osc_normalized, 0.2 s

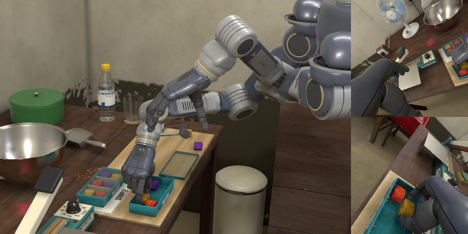R 504 -41 34, 0 1 -100, 25 97 1, 20, tips 15 22 124, 16 70 125, 7 45 63, -10 42 56, -22 42 51. L 402 136 325, 0 0 -100, -100 0 0, 96, tips 15 12 123, 21 -106 124, 4 -106 125, -13 -107 122, -28 -104 102. Camera 340 1257 793, 6 -93 -37, -100 -7 2

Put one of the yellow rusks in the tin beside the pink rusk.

[0.003, 0.003, -0.012, 0.000, 0.000, 0.000, 0.90, 0.008, 0.008, 0.002, -0.007, -0.002, 0.003, 0.000, 0.000, 0.000, -0.006, 0.005, 0.001, 0.000, 0.000, 0.000, 0.000, 0.000, 0.000, 0.000, 0.000, 0.000, -1.00, 0.000, 0.000, 0.000, 0.000, 0.000, 0.000, 0.000, 0.000, 0.000, 0.000, 0.000, 0.000, 0.000, 0.000, 0.000]
